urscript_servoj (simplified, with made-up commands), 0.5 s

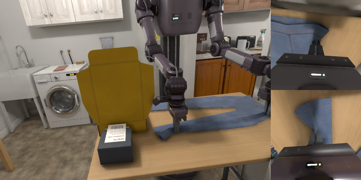R joints 23 -6 -3 56 18 -78 77, 554 -183 15, 1 0 -100, -100 1 -1, 4. L joints 16 1 8 65 7 -81 74, 525 291 16, 1 0 -100, 100 -2 1, 6. Torso joints 882. Base. Camera 1115 -391 436, -93 7 -35, 10 99 -8
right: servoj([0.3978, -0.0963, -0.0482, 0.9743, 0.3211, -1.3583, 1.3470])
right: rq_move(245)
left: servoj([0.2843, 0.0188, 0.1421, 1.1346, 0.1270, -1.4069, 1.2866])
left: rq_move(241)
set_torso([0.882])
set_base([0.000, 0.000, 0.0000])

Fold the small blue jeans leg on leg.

right: servoj([0.3084, -0.0564, -0.1328, 1.2137, 0.3890, -1.5260, 1.3352])
right: rq_move(255)
left: servoj([0.2192, 0.0217, 0.1326, 1.2930, 0.1404, -1.5139, 1.2897])
left: rq_move(255)
